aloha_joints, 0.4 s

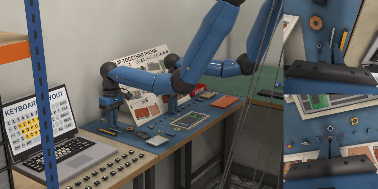R joints -29 12 85 0 -98 29, 459 -5 21, 0 0 -100, 0 100 0, 8. L joints 10 20 77 0 -97 -13, 554 297 37, 0 0 -100, 5 100 0, 12. Torso joints 771. Base. Camera -528 1428 706, 60 -73 -33, -78 -62 -3
[0.169, 0.357, 1.337, -0.001, -1.696, -0.221, 0.13, -0.506, 0.216, 1.487, 0.003, -1.704, 0.505, 0.09, 0.771, 0.000, 0.000, 0.000]

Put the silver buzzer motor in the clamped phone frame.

[0.169, 0.357, 1.338, -0.001, -1.696, -0.221, 0.13, -0.510, 0.217, 1.528, 0.003, -1.744, 0.510, 0.06, 0.771, 0.000, 0.000, 0.000]
